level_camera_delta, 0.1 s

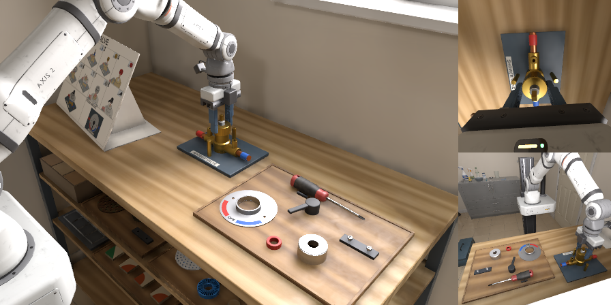R -25 548 1048, 0 100 -1, 67 0 74, 49. Base. Camera 639, 0 52 85, 100 1 0

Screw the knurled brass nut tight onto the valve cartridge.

R500500500502560499490 B500500500
